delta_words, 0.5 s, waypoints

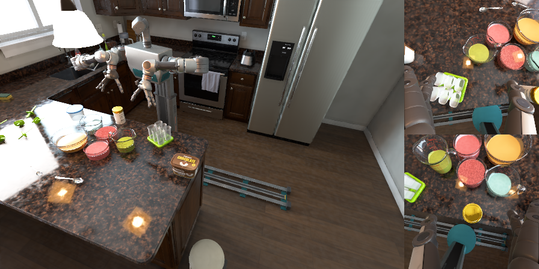R -646 717 1379, -4 89 -46, -100 0 8, 126, tips 0 -76 145, 23 101 130, 0 74 147, -23 101 130. L -383 693 1182, -26 85 -46, -87 0 49, 126, tips 0 76 145, 23 -101 130, 0 -74 147, -23 -101 130. Base. Camera 1005, 2 63 78, 100 -4 0

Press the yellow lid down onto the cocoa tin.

done
